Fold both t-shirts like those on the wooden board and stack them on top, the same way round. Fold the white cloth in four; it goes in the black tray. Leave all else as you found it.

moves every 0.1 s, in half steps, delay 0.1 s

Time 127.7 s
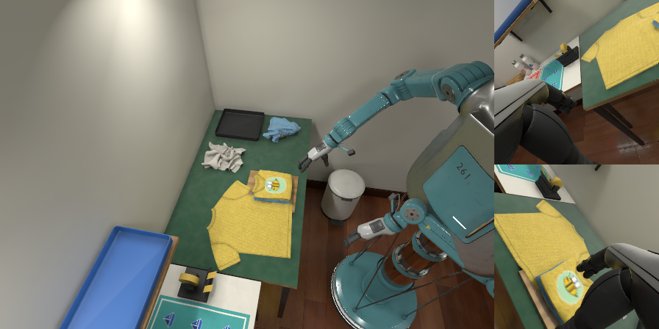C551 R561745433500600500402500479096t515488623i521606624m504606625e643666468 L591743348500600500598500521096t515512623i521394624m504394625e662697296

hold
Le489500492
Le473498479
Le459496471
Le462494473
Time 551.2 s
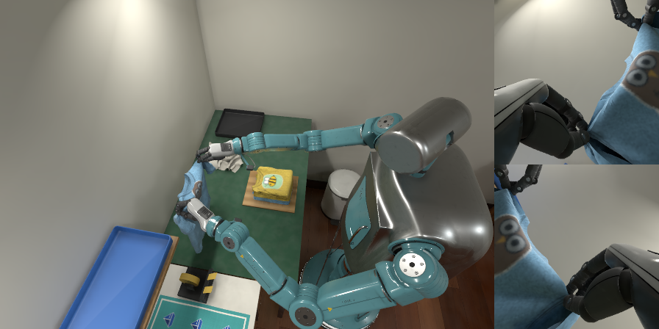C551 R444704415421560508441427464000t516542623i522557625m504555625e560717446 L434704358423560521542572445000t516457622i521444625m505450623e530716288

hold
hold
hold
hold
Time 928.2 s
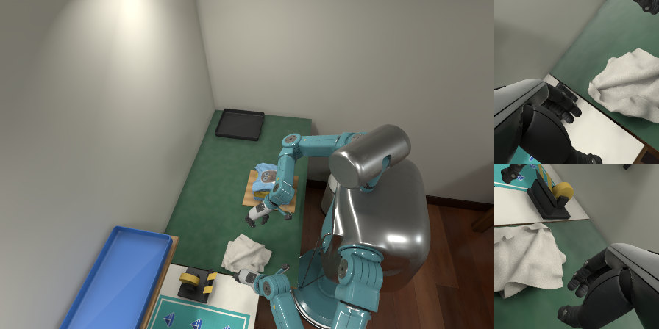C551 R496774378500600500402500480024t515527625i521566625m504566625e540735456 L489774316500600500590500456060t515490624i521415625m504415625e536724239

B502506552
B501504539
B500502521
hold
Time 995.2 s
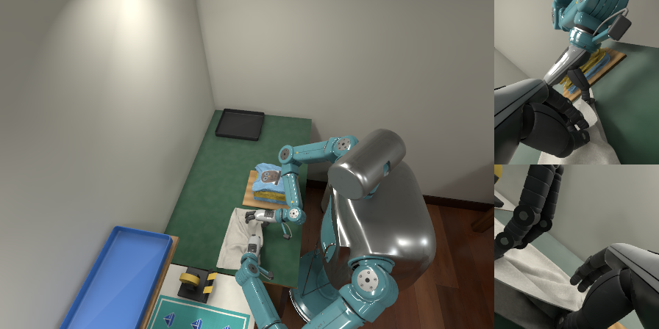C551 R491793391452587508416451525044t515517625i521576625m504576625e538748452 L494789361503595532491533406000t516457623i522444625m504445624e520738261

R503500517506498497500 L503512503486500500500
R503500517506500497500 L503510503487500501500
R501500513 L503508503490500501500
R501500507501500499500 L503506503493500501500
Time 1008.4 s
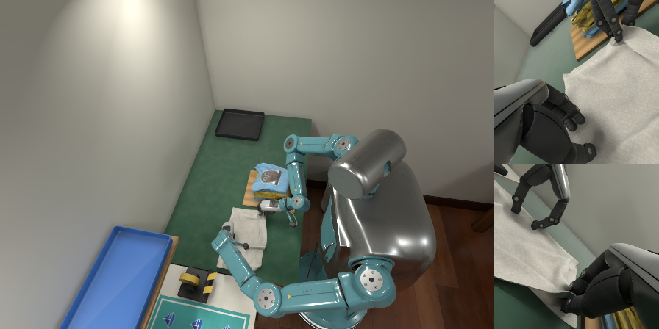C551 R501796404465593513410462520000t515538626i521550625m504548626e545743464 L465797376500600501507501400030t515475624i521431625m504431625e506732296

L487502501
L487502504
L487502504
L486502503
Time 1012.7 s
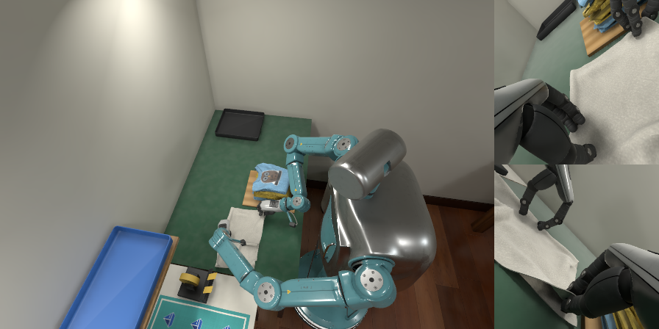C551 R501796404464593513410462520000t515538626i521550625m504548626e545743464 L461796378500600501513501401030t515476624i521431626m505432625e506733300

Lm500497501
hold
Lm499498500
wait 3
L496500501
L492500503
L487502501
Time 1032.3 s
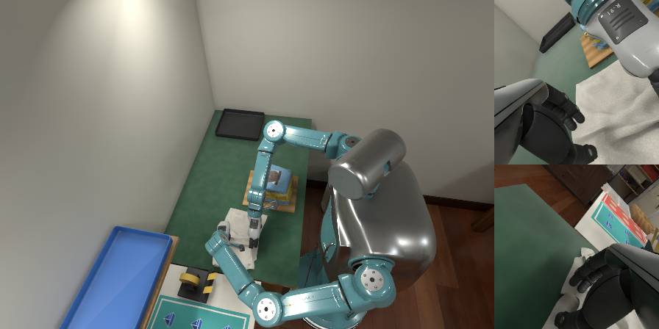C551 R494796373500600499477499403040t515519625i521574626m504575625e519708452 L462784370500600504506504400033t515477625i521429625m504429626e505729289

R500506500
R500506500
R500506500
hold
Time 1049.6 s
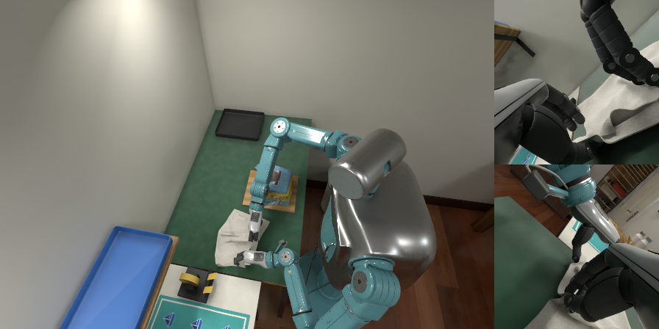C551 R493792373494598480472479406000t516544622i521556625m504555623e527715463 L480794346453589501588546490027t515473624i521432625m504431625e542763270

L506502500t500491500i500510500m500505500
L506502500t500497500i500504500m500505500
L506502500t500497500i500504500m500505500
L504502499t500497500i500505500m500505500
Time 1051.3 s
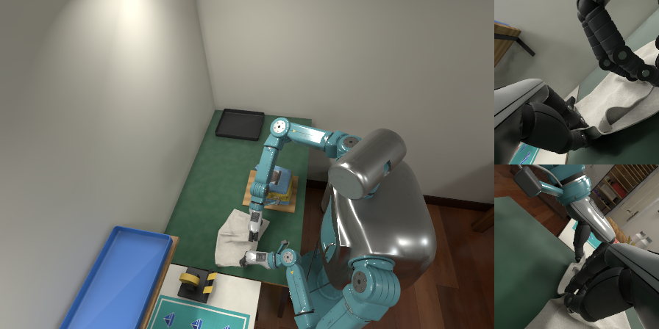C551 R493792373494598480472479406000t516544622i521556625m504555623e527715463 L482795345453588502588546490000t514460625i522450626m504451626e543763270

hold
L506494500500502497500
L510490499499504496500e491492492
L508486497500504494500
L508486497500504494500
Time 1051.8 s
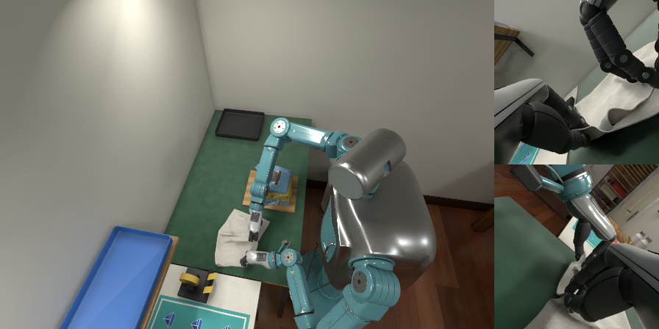C551 R493792373494598480472479406000t516544622i521556625m504555623e527716463 L483794345455589502589545489000t514460625i522451625m505451626e542763269

L510488496500504494500
L510488499500502494500
L506492500499502496500
hold
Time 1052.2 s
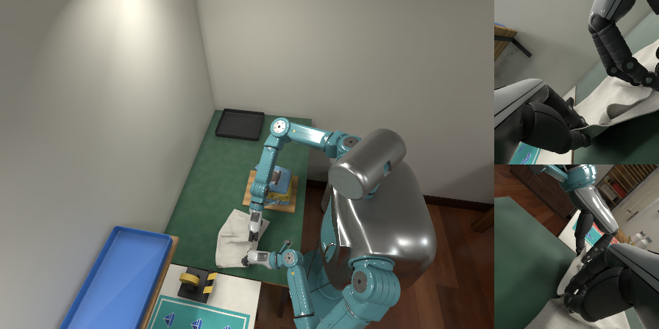C551 R493792373494598480472479406000t516544622i521556625m504555623e527716463 L485791345459591503590542487000t514460625i522451625m505451626e541761267

L501500499500500500500
hold
hold
hold
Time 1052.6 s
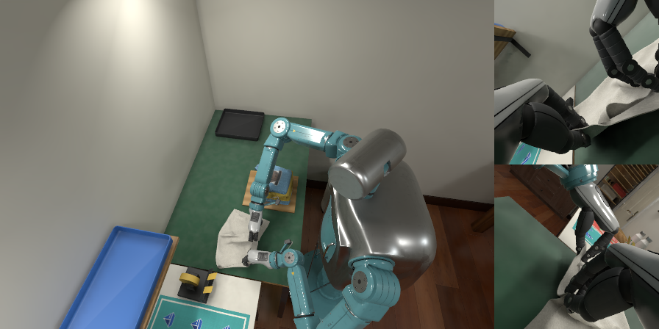C551 R493792373494598480472479406000t516544622i521556625m504555623e527715463 L486791345459591503590541486000t514460625i522451625m505451626e541761267

L501506499
L503512497500500503500
L506514497
L507514496500500503500
L507514496501498504500
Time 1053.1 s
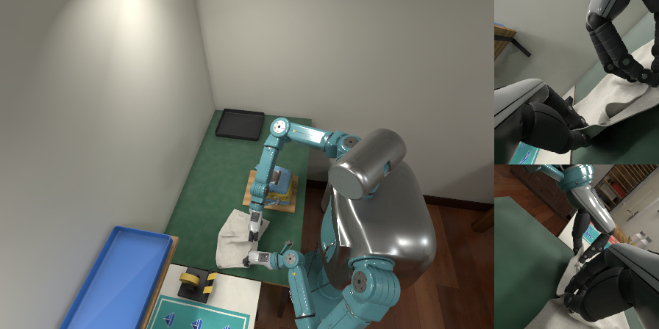C551 R493792373494598480472479406000t516544622i521556625m504555623e527716463 L486793344458591503590542486000t514460625i522451625m505451626e542762267

L506514497
L504508499
hold
L500500500499500501500
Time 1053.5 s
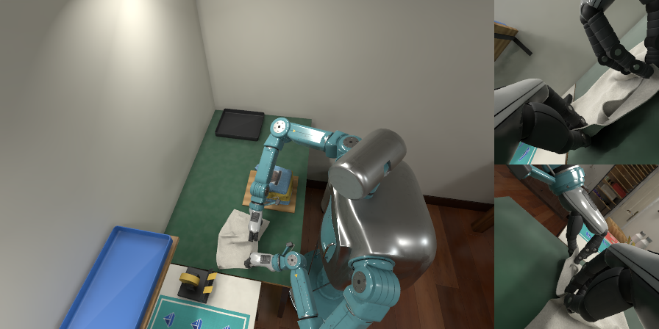C551 R493792373494598480472479406000t516544622i521556625m504555623e527716463 L487795344456590503589544487000t514460625i522451625m505451626e544763266

hold
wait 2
Lt502482494i498511496m500506497
L500498500t502488496i498506498m500502498
L497496500t501500499i499495500m500494499
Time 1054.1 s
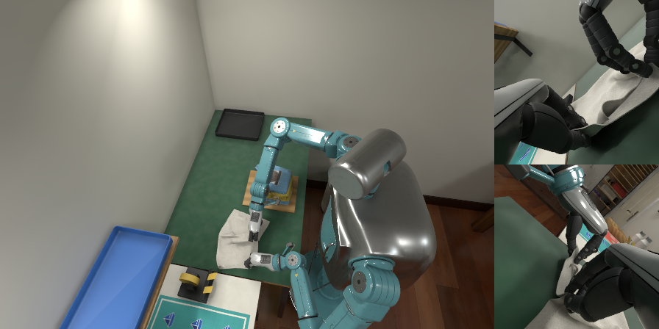C551 R493792373494598480472479406000t516544622i521556625m504555623e527716463 L487795344456590503589544487000t514461625i523451625m504451626e544763267

Lt501498499i499497500m500497499
L497498500t502503499i499491499m500492499
L496498501t503499499i499493499m500498500
L494498500t503505499i499485499m500494500
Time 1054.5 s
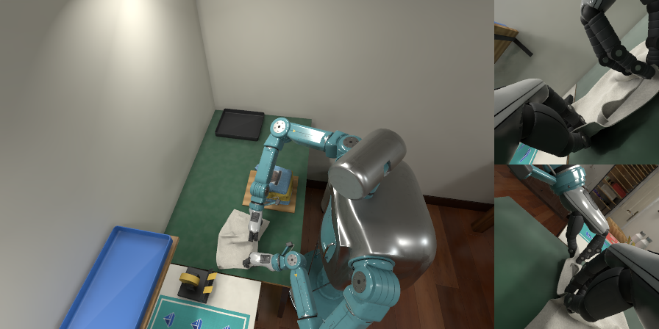C551 R493792373494598480472479406000t516544622i521556625m504555623e527716463 L487795344456590503589544487001t514462624i521447626m504445625e544763267

Lt500510500i500487500m500491501
Lt499513500i501489500m500488500
Li501495500
Lt500505500
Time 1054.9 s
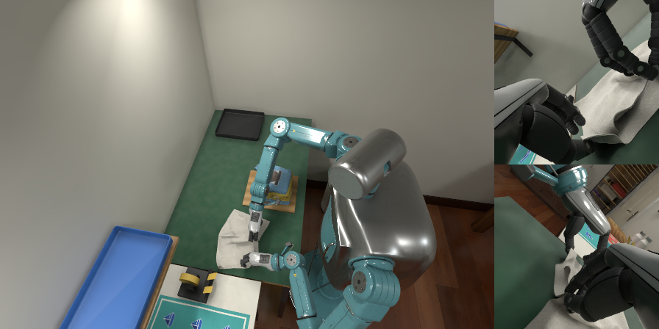C551 R493792373494598480472479406000t516544622i521556625m504555623e527716463 L486794344456590503589544487023t515472624i521433625m504435625e544762267

hold
hold
L521498496
L542496491e514500486
L542490491500504494500e508494480
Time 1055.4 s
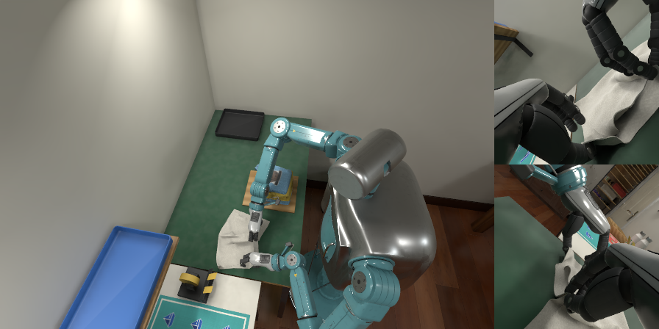C551 R493792374494598480472479406000t516544622i521556625m504555623e527716463 L488794344456590503589544487028t515475624i521432625m504432625e545763266

L527484493500510489500m500499500
L510476493497516483500
L499468490497522480500
L493462490497524477500
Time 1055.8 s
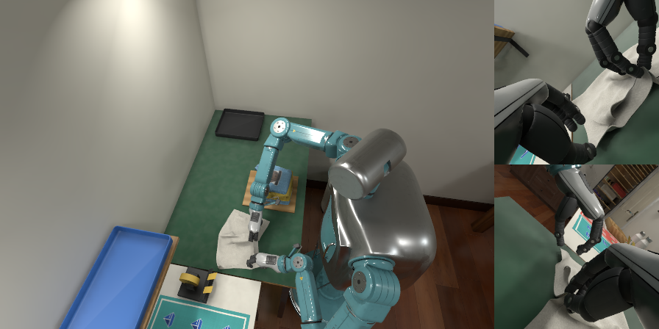C551 R493792373494598480472479406000t516544622i521556625m504555623e527715463 L494791342463593505591538481028t515475624i521432625m504431625e545760262

L491460492497524477500t500501500i500499500
L491464494497524480500
L491470497496526484500m500499500
L489474500494528489500
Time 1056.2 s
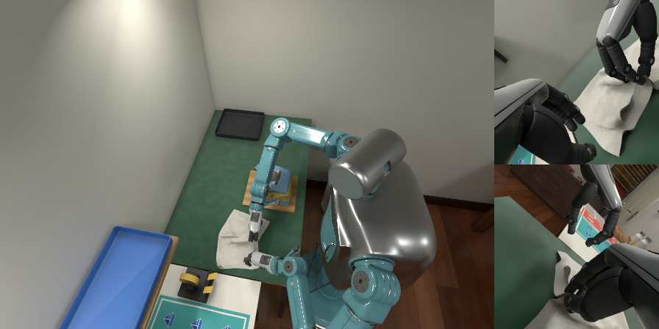C551 R493792373494598480472479406000t516544622i521556625m504555623e527715463 L493784340478597508590523464029t515476624i521431625m504431625e538751255

L483476503496530490500t500501500i500499500
L477478506494530492500
L472480509494530492500t500501500m500499500
L466482512494530492500
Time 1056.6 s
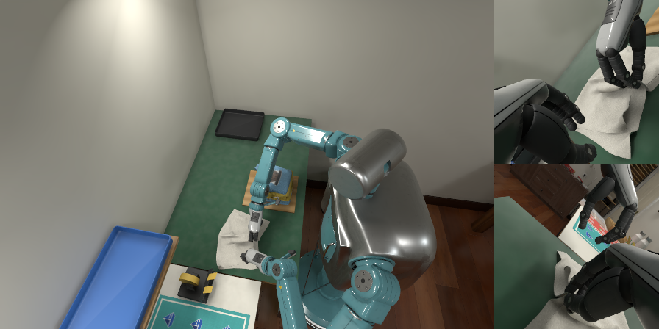C551 R493792373494598480472479406000t516544622i521556625m504555623e527715463 L490779341487599507582515445031t515476624i521430625m504430625e532743252

L463482512496530493500t500501500i500499500
L463484514496528493500e465464510
L466488514496526493500
L473492513497520494500
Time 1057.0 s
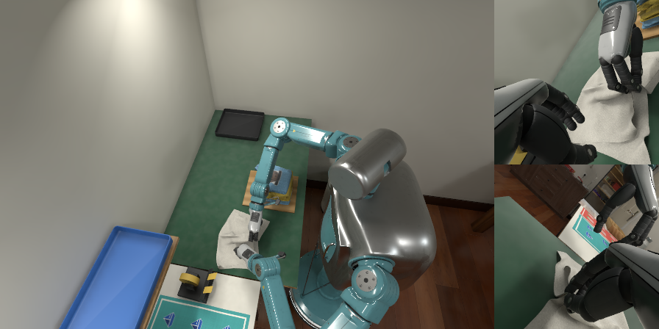C551 R493792373494598480472479406000t516544622i521556625m504555623e527715463 L483775343494600505569508428033t515477624i521429625m504429625e525736253

L480496509499514496500
L489498506499508499500
hold
hold
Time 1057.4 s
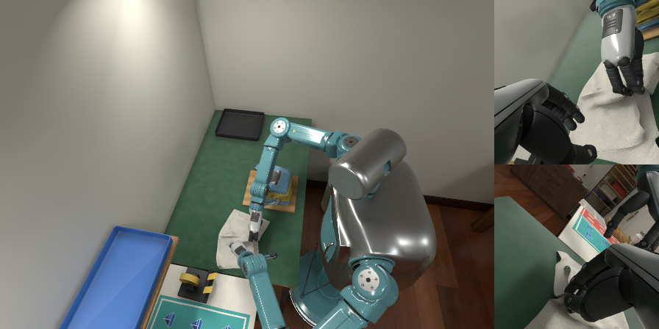C551 R493792373494598480472479406000t516544622i521556625m504555623e528715463 L479774345497600504561505421033t515477624i521429625m504429625e520733256

hold
L493500507500504500500m500499500
L485500516500508500500t500501500i500499500
L476502524500514500500
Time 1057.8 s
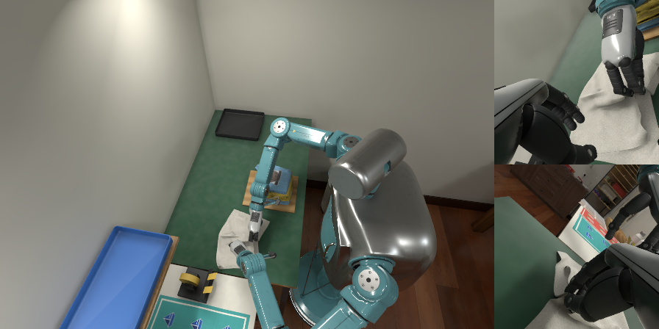C551 R493792373494598480472479406000t516544622i521556625m504555623e528715463 L478774346497600504559505419033t515477624i521429625m504429625e520733257

L470504530500518500500
L470506533500520500500
L472508534499520501500
L472508534499518501500
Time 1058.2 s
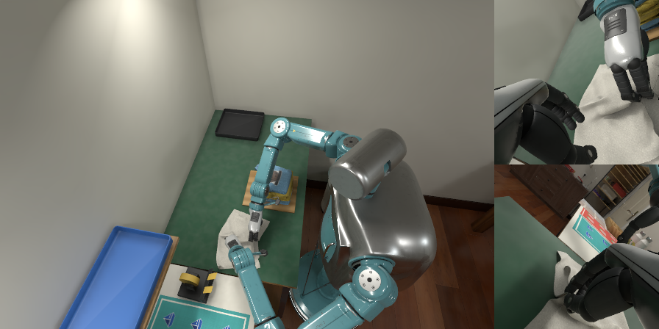C551 R493792373494598480472479406000t516544622i521556625m504555623e528715463 L472775352498600504548504412035t515478624i522428625m504428625e515732263

L472510534499518499500t500501500m500499500
L473512533499520499500
L476514533500520500500i500499500
L476514533500520500500
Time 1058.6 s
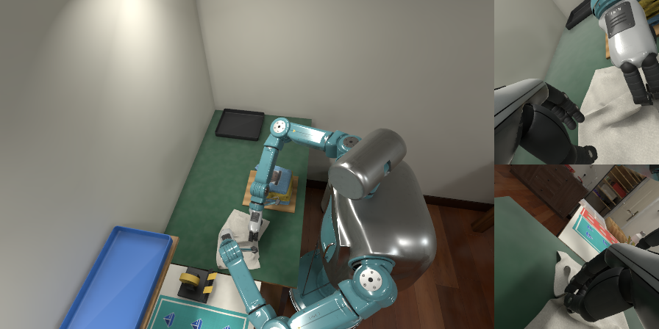C551 R493792374494598480472479406000t516544622i521556625m504555623e528715463 L466777359499600503535503406036t515478624i522428625m504427625e511732272

L476514533499520501500
L479516533499518501500
L480518531500518500500t501501500
L480518531500520500500
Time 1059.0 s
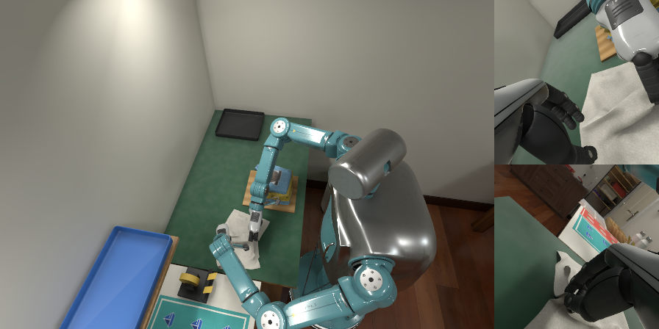C551 R493792374494598480472479406000t516544622i521556625m504555623e527715463 L462781366500600502522503402036t515479624i522427625m504427625e508732282

L482520533499520501500
L482522535499516501500
L480524537499510501500
L483530537499508501500
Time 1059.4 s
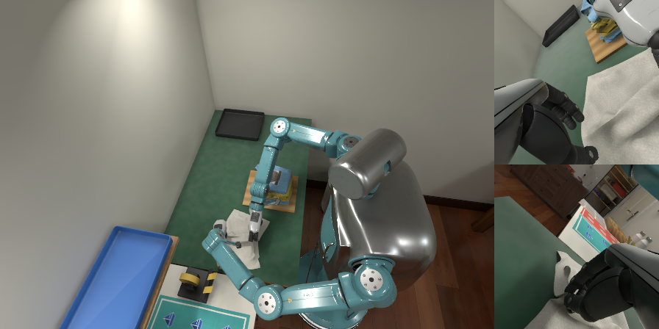C551 R493792373494598480472479406000t516544622i521556625m504555623e527715463 L458785373500600502509502400037t515479624i522427625m504427625e506732295

L487534533499508501500
L492536523500506500500
L496534510500504500500
L499530501
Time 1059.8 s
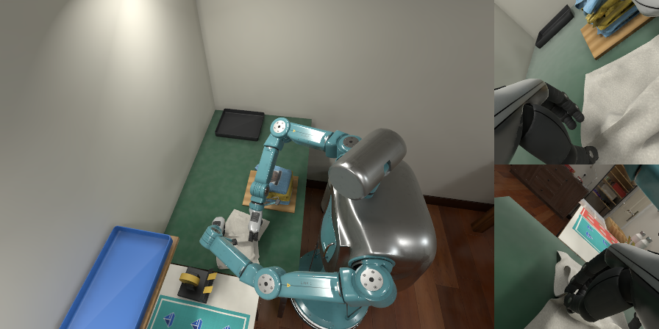C551 R493792374494598480472479406000t516544622i521556625m504555623e528715463 L455792379500600502504502400037t515479624i522427625m504427625e507732309

L500522500
L499512501
L500506500m500499500
hold
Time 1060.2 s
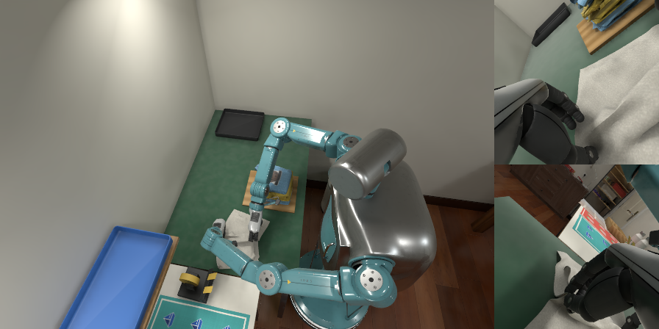C551 R493792373494598480472479406000t516544622i521556625m504555623e528715463 L455796379500600501503501400037t515479624i522427625m504427625e508733312

hold
hold
L500502500
L500504500
L500506500
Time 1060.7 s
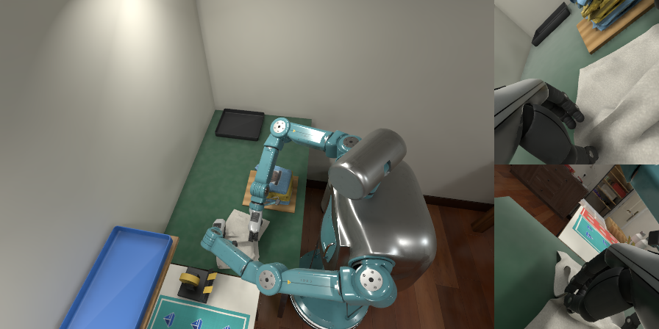C551 R493792373494598480472479406000t516544622i521556625m504555623e528715463 L455796379500600501503501400037t515479624i522427625m504426625e508733312

L500506500
L500506500
L500508500
hold
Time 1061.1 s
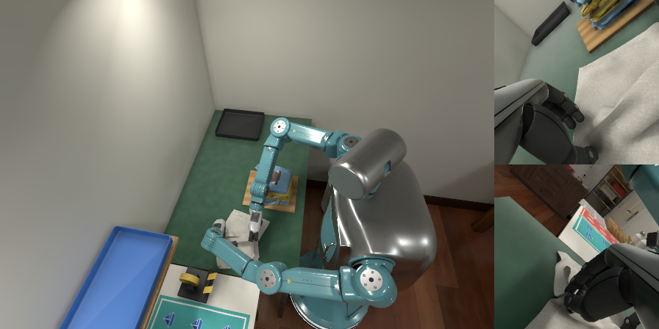C551 R493792373494598480472479406000t516544622i521556625m504555623e528715463 L455797379500600501503502400038t515480624i522427625m504426625e508733313

hold
Lt499500500
Lt499500501
Li499499501
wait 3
Lt499498500i500502500m500502500
Lt500495499i500504499m500501500
Lt500490498i500507498m500502499
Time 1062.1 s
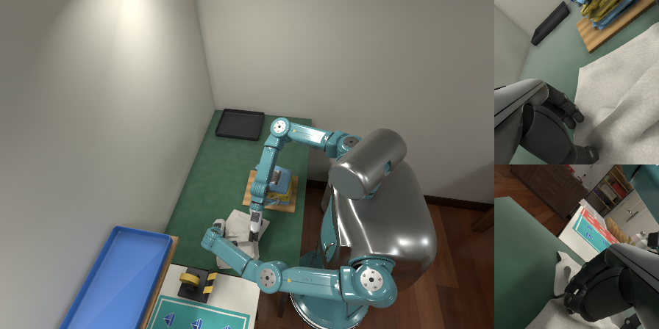C551 R493792373494598480472479406000t516544622i521556625m504555623e528715463 L455797379500600501503501400038t515480625i521427626m504427625e508732313

L501506499t500488497i500508498m500503499
Lt500487498i500506499
Lt501486497i500507499m500504499
L500506500i500506499m500504500
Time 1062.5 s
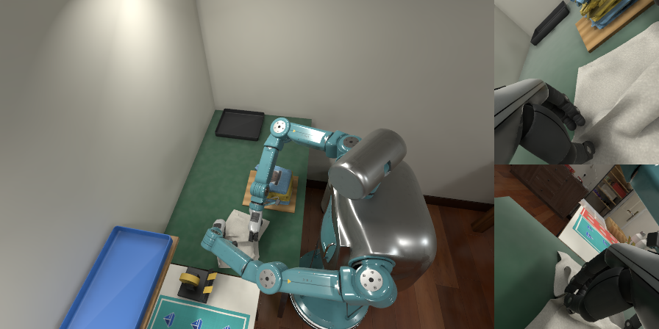C551 R493792373494598480472479406000t516544622i521556625m504555623e527715463 L455797379500600501503501400023t515471623i521435624m504430624e508733313

Lt501494499
Lt500501501i500501501
L500506497t499504502i500499501
L500508497t499504502
Lt499504502m500501501
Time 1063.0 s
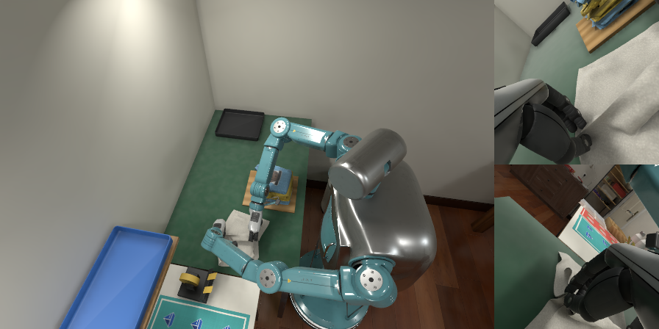C551 R493792373494598480472479406000t516544622i521556625m504555623e528715463 L455797379500600502503502400012t516464622i521440624m504433624e508733313

R500502500 L500508497t499505501i500498501
Lt499506501i500497501
Lt499508501i500495501m500499500
Lt499509502i500493502
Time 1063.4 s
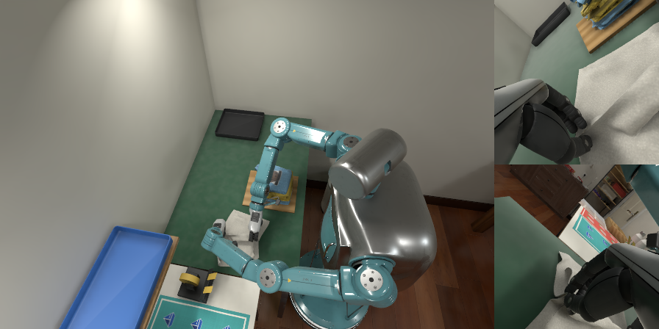C551 R493792374494598480472479406000t516544622i521556625m504555623e528716463 L455797380500600502503502400013t516465623i521439624m504434625e508733314

Lt499509502i501493501m500498501
Lt499509502i501493501
L501508496i501495501m500501500
Lm500501500
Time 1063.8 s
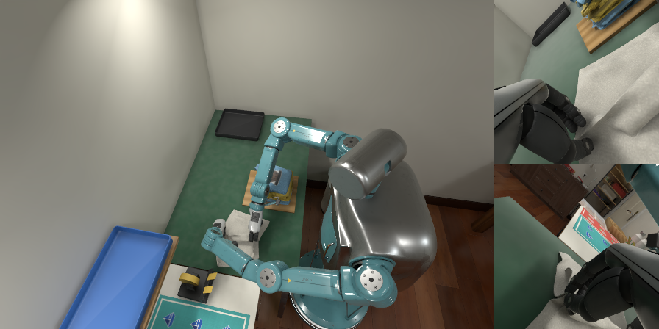C551 R493792373494598480472479406000t516544622i521556625m504555623e528716463 L455797380500600502503502400019t515468623i521435625m504433625e508733314

Lt500503502i500500501m500503500
Lt500500501m500501500
Lt501493499i499505499m500503499
L500508497t501486496i499511497m500505498
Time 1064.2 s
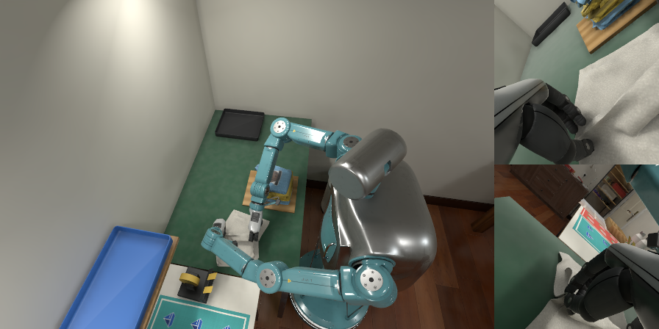C551 R493792373494598480472479406000t516544622i521556625m504555623e528716463 L455797380500600502503502400019t515469624i521434626m504435625e508733313

L500508497t501486496
Lt501488496i500508498m500504499
Lt501492497i500505498m500504499
Lm500503500
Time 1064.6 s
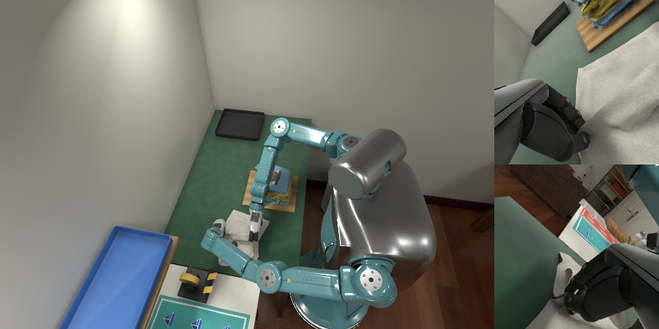C551 R493792373494598480472479406000t516544622i521556625m504555623e528716463 L455797379500600502503502400003t516459621i520443623m504439623e508733314

L501506499i500504499
Lt501493498m500502500
Li500505499
L501508499m500502500
Lm500503500
Lt501492497i500506498
hold
Lt501491497
L500506497
Lm500503499
L501508499i499507498
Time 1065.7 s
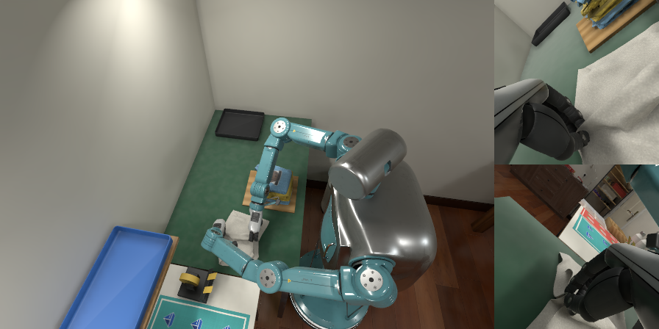C551 R493792373494598480472479406000t516544622i521556625m504555623e528716463 L455797379500600502503502400000t516457622i521443624m504443624e508733314

Lt501491497
hold
hold
Lt501490496
L500506497
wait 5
R499496499501500499500 L501500499
R499490499506500497500 L501492499
R499486499508500497500 L501482499
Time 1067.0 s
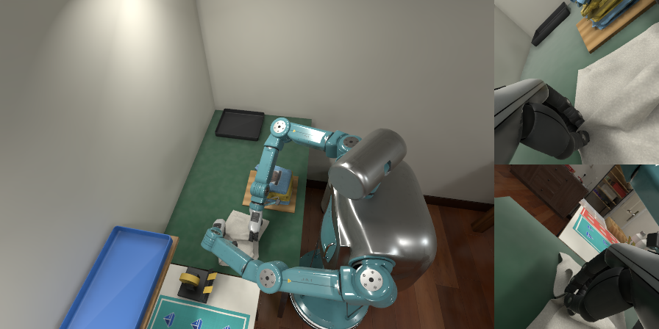C551 R493792373494598481472480406000t516544622i521556625m504555623e527715463 L455797379500600502503502400000t516457622i521444624m504444623e508733313

R500482497511500497500 L500474500
R499480496511500497500 L500472500497502500500
R499480496511500497500 L500470500
R500482497511500494500 L500470500499502499500
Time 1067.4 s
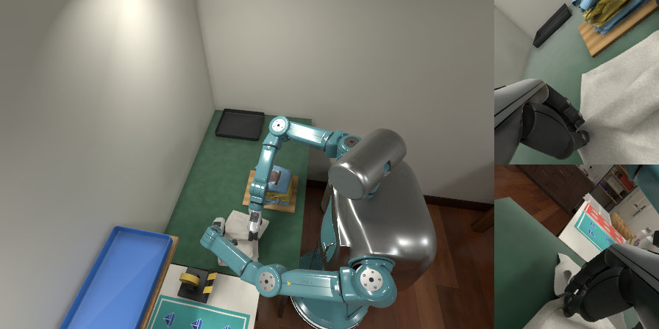C551 R493788373496599488472487405000t516544622i521556625m504555623e526712461 L455793379500600501503501400000t516457622i521444624m504444623e507732311

R500482497513500496500 L500470500499502499500
R499482496511500497500 L501472501
R497484497508500497500 L500476503500502500500i500508497
R499488499506500497500 L501482501
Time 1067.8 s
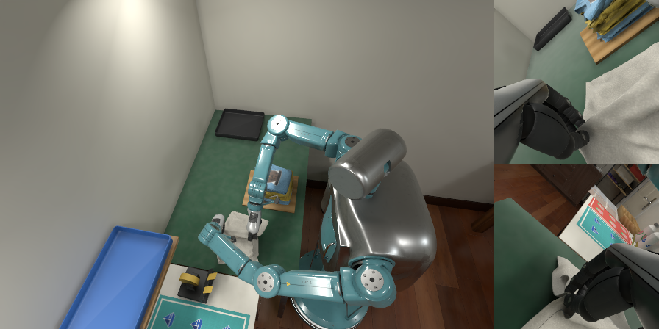C551 R493785373499600496471496404000t516544622i521556625m504555623e523708459 L456786379500600500502500400000t516457622i521444624m504444623e506729309

R500492500506498497500 L501486501
R501496499
Lm500502500
hold
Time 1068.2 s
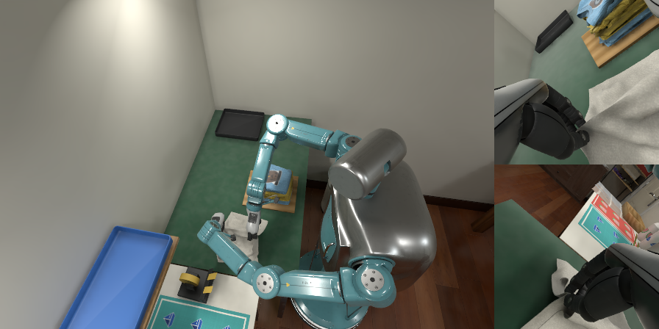C551 R493783373501600500472500404000t516544622i521556625m504555623e522706457 L456783379500600500501500400000t516457622i521444624m504444623e505728309

hold
hold
R500492500 L500492500
R500482500 L500482500
R501472499 L500470500499502501500
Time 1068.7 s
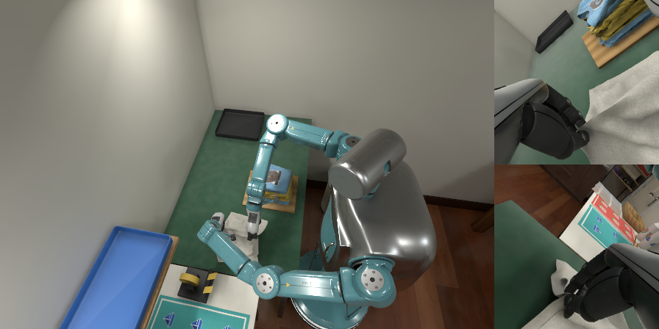C551 R493782373501600500472500404000t516544622i521556625m504555623e522705458 L456782380500600500501500400000t516457622i521444624m504445624e505728309

R503468497500502503500 L501464499
R503466497 L500462497500502500500
R503466497 L500464497
R504466496e500474500 L500464497
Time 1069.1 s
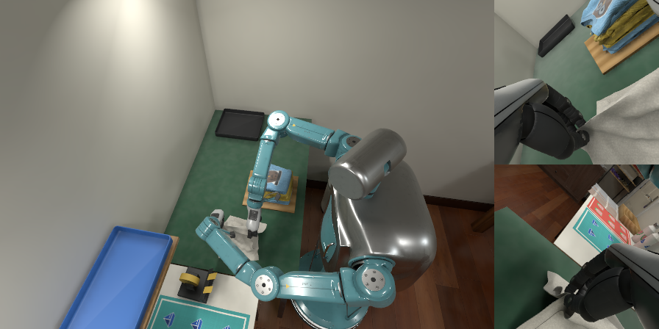C551 R493775372499600500471500404000t516544622i521556625m504555623e523702459 L456775379500600499500499400000t516457622i521444624m504445624e504726307

R503464494 L500462497500502500500
R504464493 L501462496
R504464493 L501462493
R504460490 L501460490e491480480
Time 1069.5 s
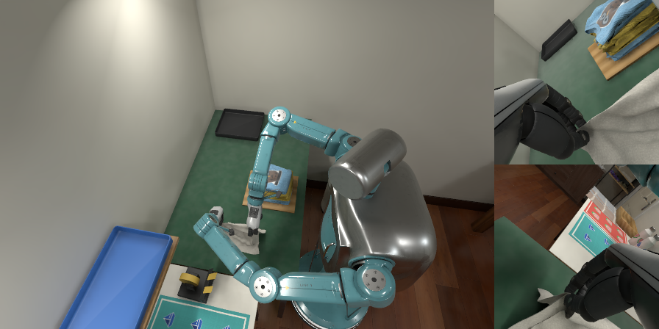C551 R494768371499600500471500404000t516544622i521556625m504555623e523697459 L456767378500600499499499400000t516457622i521444624m504445624e503723305

R504458487 L504458487e491478477
R504458484 L504458484
R503458480 L504460482
R504464479 L504464479
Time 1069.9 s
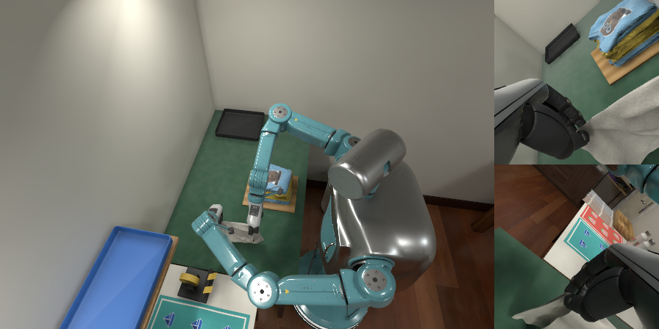C551 R495759368499600500471500404000t516544622i521556625m504555623e523693458 L457759376500600499499499400000t516457622i521444624m504445624e501719301

R503468477 L503468477
R503478477 L503478477
R501484476 L501486476
R501492473e490486479 L501492476
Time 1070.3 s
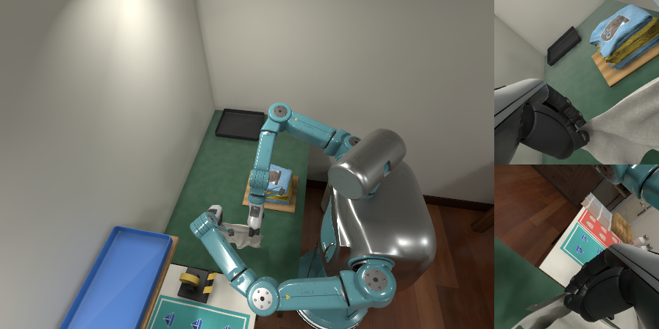C551 R496753364499600500471500404000t516544622i521556625m504555623e521689455 L457753371500600499499499400000t516457622i521444624m504445624e501717296

R500498472 L500498472
R500500469 L500500469
R498500467 L497500466
R497502463 L497502463
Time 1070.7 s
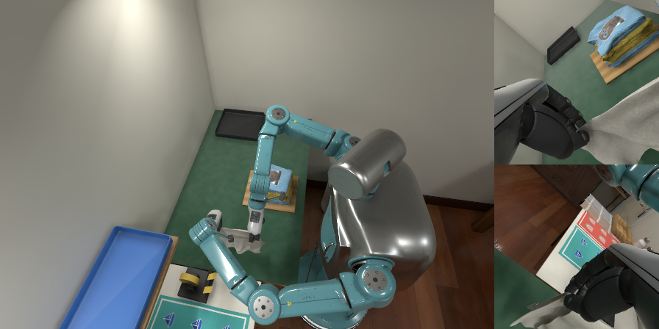C551 R496752358499600500471500404000t516544622i521556625m504555623e519688450 L457752365500600500499500400000t516457622i521444624m504445624e501717291

R496502462 L497504460
R496504462 L496504462
R496504465 L496502465
R497504472 L497502472
